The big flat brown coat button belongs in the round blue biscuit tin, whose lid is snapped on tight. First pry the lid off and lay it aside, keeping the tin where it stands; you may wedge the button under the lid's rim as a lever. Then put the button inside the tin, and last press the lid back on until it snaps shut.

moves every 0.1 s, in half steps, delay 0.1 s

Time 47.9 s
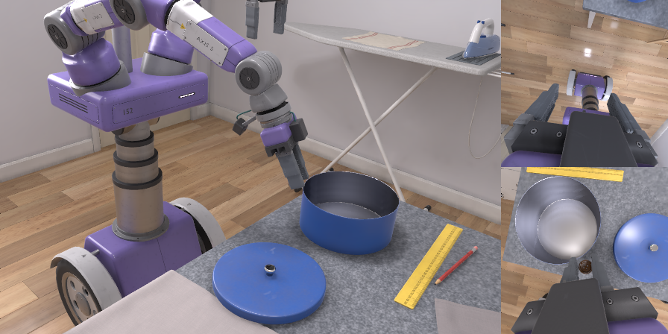C526 R533609451541590484465499406027e447532496 L513557543500600500434500425094e482484609

R578550536496520493500
R553584525497512495500
R527598510
R508590502
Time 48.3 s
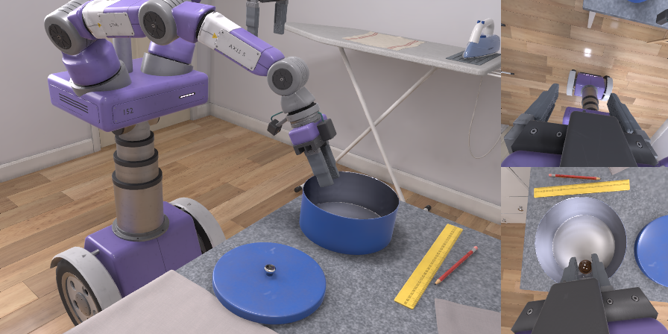C526 R549617458543587475450500413027e459545506 L513557543500600500434500425094e482484609

R500568500
R500542500500500500510
R500520500
hold
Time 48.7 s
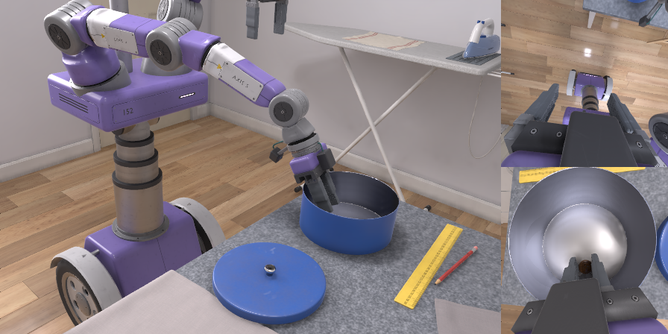C526 R550631459543587475450500413027e461558507 L513557543500600500434500425094e482484609

hold
hold
hold
R500484500498500497500
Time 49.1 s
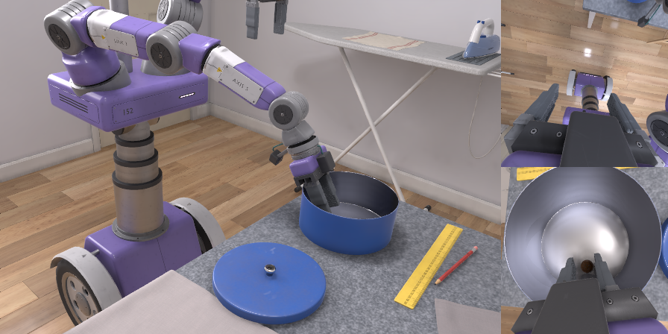C526 R550632459543587475450500413037e461559507 L513557543500600500434500425094e482484609

R501466497497502495500
R497436490494504490500
R490416478492506486508
R473418453491506484500
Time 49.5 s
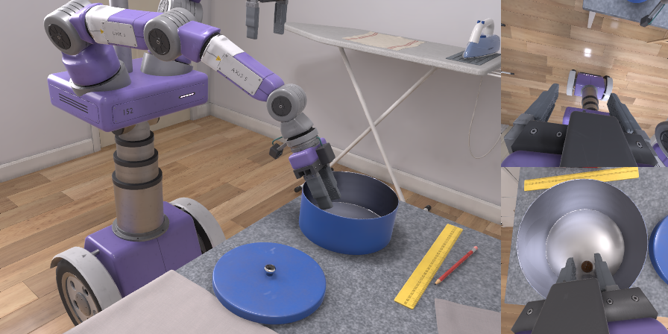C526 R550625458546584472449500414037e460549506 L513557543500600500434500425094e482484609

R456440431489506485500
R446468414489506485500
R443492408491506484500
R440510408492506486500
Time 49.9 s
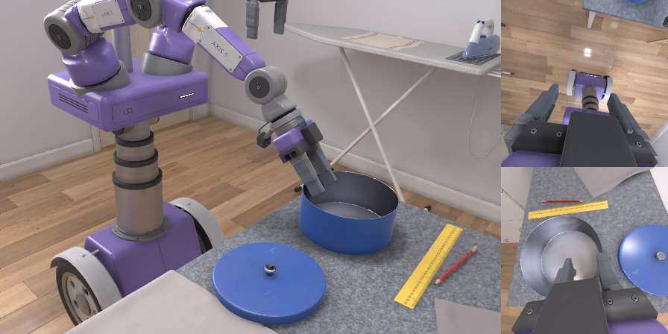C526 R541611444554576464445500417045e452534501 L513557543500600500434500425094e482484609

R441520409494504490500
R440530412
R441538414497500499500
R444540419
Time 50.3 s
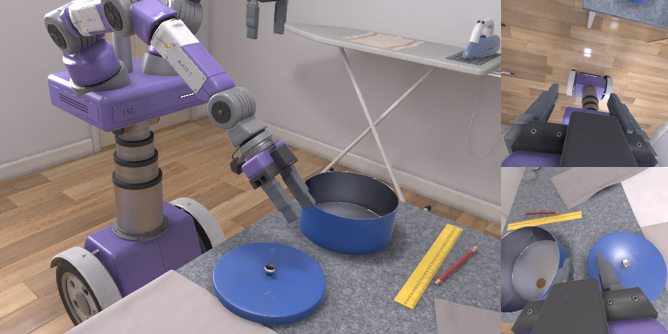C526 R528615424559570459442500418045e442538488 L513557543500600500434500425094e482484609

R451540427
R461530444
R476520466
R489508485
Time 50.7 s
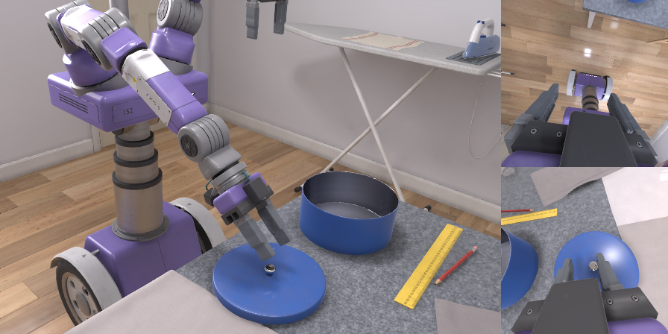C526 R518623409558570459442500418045e433552480 L513557542500600500434500425094e482484609

hold
hold
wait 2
R500500500
R500502500
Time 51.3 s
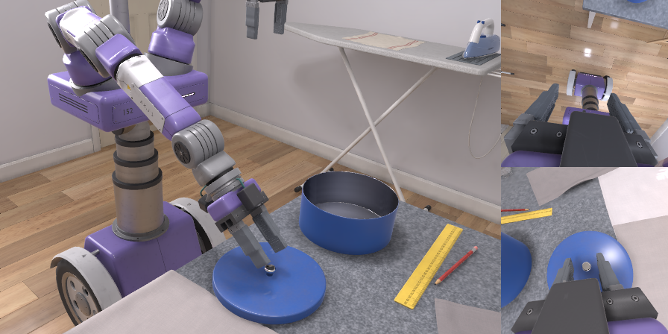C526 R516624407559570458442500418045e432554479 L513557543500600500434500425094e482484609

R502512499
R502524499
R501532502
R500528500
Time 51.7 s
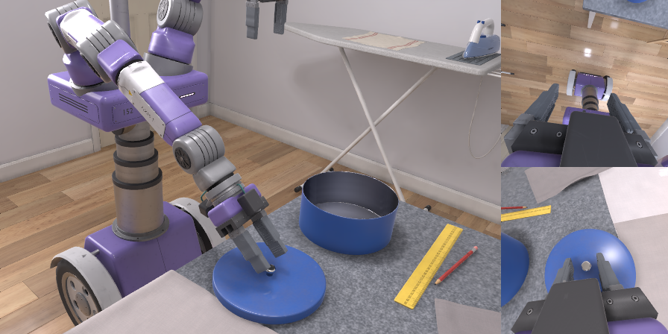C526 R516628407559570458442500418045e433556479 L513557543500600500434500425094e482484609

R500516500
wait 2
R500500500500500500460
R500500500500500500460
R500500500500500500460
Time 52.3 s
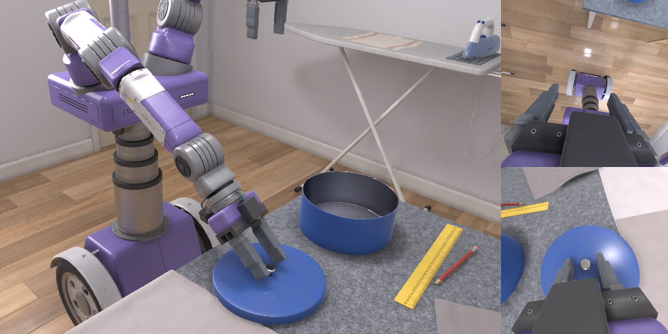C526 R516631407559570458442500418045e433560479 L513557543500600500434500425094e482484609

hold
R500500500500500500469
hold
hold
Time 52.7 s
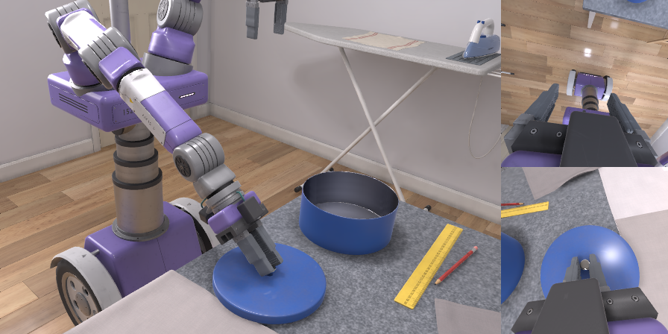C526 R516631407559570458442500418020e433560479 L513557543500600500434500425094e482484609

hold
R500498500
R500492500
R502482499
R502474499
R500478500
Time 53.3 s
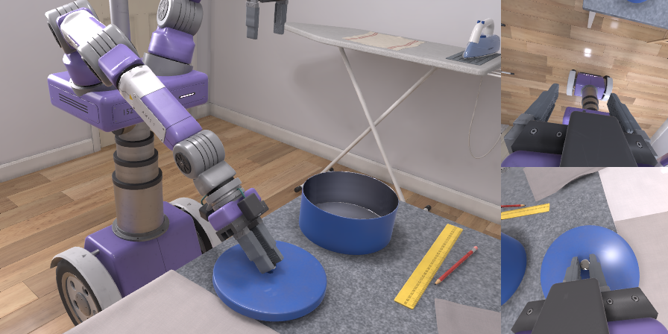C526 R517629407559570458442500418020e433558479 L513557543500600500434500425094e482484609

hold
hold
hold
R500498500
R501492502
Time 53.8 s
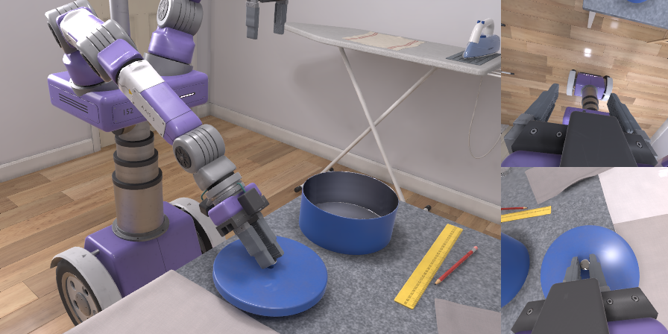C526 R517627407559570459442500418020e433556479 L513557542500600500434500425094e482484609

R501480502
R505458504
R507432508
R518420520
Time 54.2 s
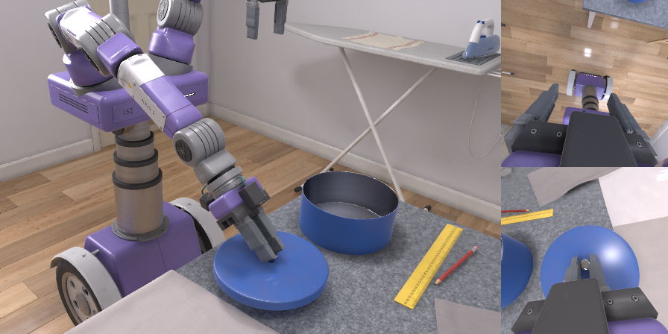C526 R517622407559570458442500418020e432552479 L513557542500600500434500425094e482484609

R533422537
R549442553
R560468565502500499500
R567488572
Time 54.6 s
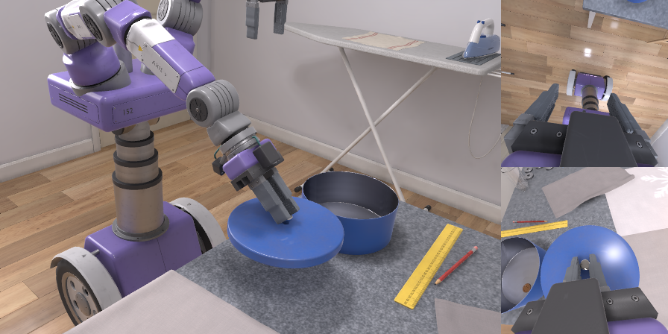C526 R524606415559570458442500418020e436538484 L513557543500600500434500425094e482484609

R569496576
R569500576
R569502576
R568500574
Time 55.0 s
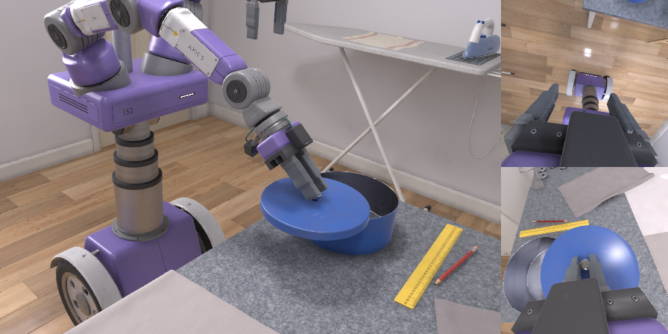C526 R538605431559570459442501418020e447535494 L513557543500600500434500425094e482484609

R566500575
R560502569
R551508556
R536514539
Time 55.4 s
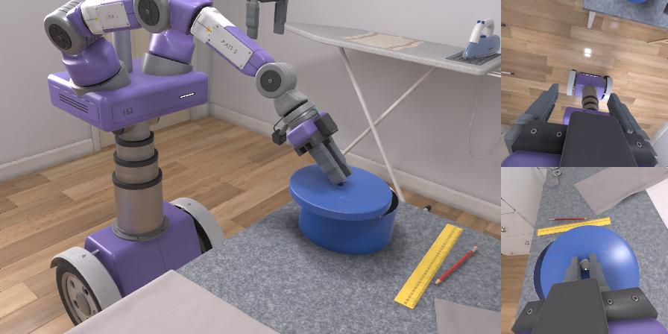C526 R553606447559570459442500418020e457538506 L513557543500600500434500425094e482484609

R524516525
R516510516
hold
R500500500
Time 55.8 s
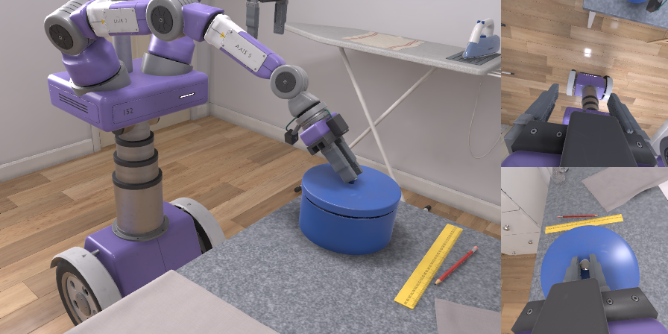C526 R559609453559570459442500418020e461543510 L513557543500600500434500425094e482484609

hold
hold
R500504500
R500510500
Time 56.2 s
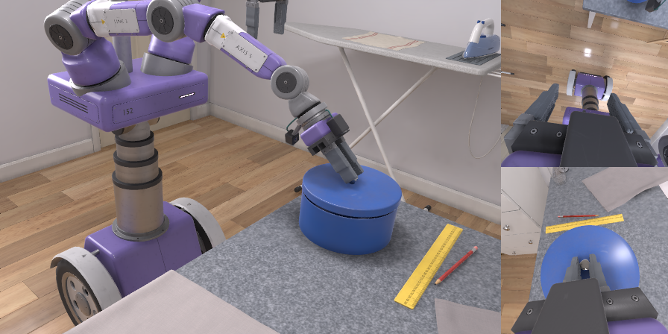C526 R559609453559570459442500418020e462543510 L513557543500600500434500425094e482484609

R499514498
R501514497
R502514499
R501516502
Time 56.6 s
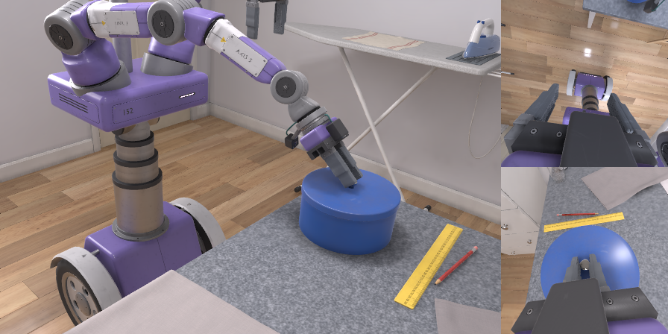C526 R559611453559570459442500418020e462545510 L513557543500600500434500425094e482484609

R500516500
R500514500
R498518501
R498522501
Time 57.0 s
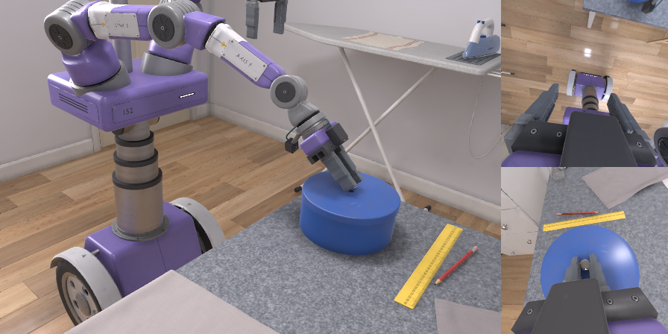C526 R559613453560569459442501418020e462547510 L513557543500600500434500425094e482484609

hold
R498522501
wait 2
R498514501
R498506501503500505525
hold
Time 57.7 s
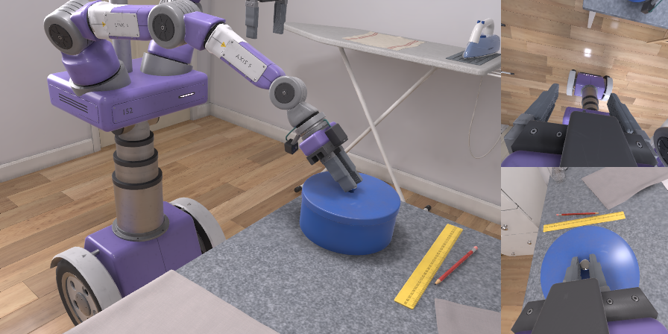C526 R559613453560568458442501418020e462547510 L513557543500600500434500425094e482484609

R498504501
hold
hold
hold
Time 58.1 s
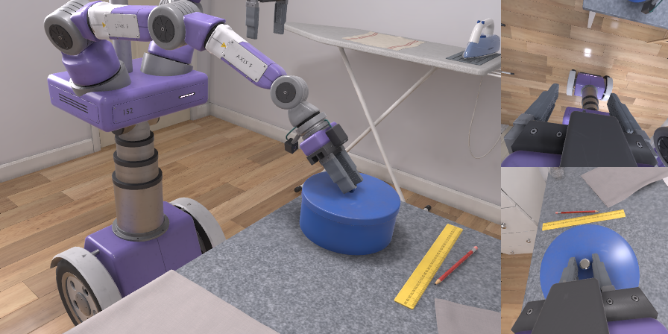C526 R559614453559570459442500418037e462547510 L513557543500600500434500425094e482484609

R500498500
R498488501
R493472504500500500525
R485446511
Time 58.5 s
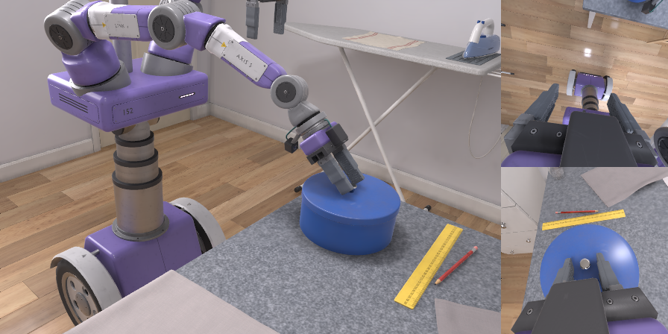C526 R559613453558570459442500418045e462546510 L513557543500600500434500425094e482484609

R475428517
R464418521
R454418524e462396517
R450424529e456404520
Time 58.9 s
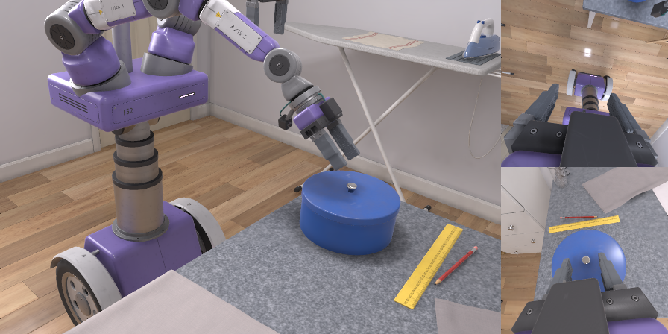C526 R553599456559570459442500418059e458529513 L513557543500600500434500425094e482484609

R453434527e457418522
R465452520e469444518
R479470512e479468512
R490488506e491486505
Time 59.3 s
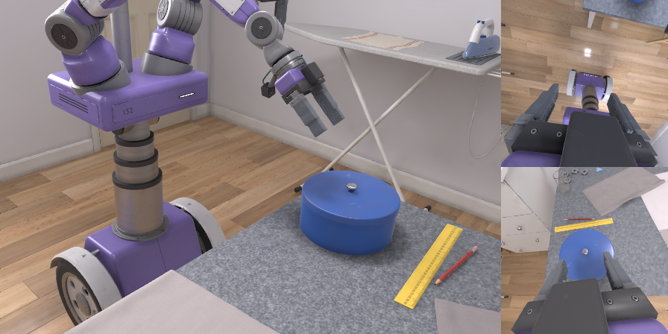C526 R544584462559570459443500418070e450511517 L513557543500600500434500425094e482484609

Re496496500
hold
hold
hold
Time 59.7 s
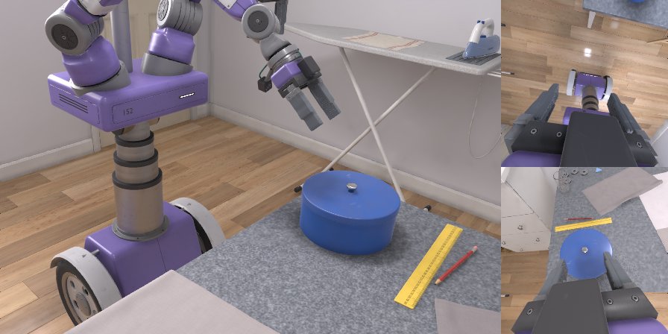C526 R543583462558570459442500418070e448509518 L513557543500600500434500425094e482484609

hold
hold
hold
hold
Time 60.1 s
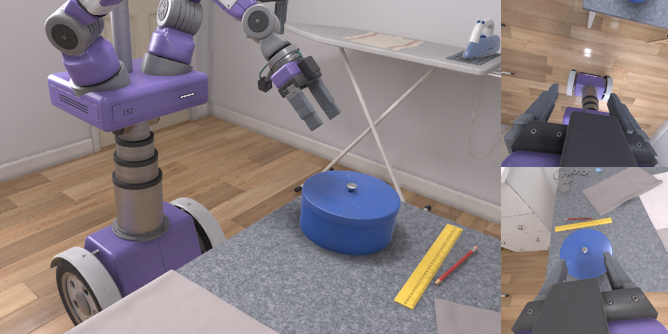C526 R543583462558570459442500418070e448509518 L513557543500600500434500425094e482484609

hold
hold
hold
hold
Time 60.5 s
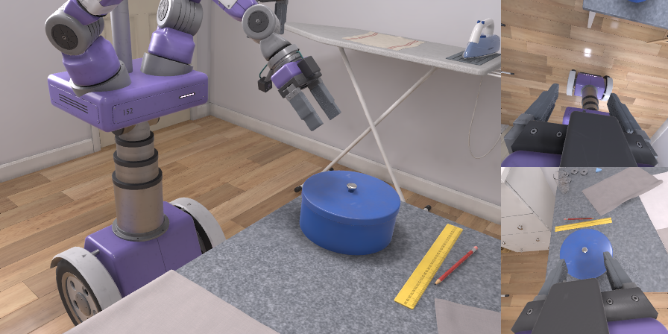C526 R543583462558570459442500418070e448509518 L513557543500600500434500425094e482484609

done
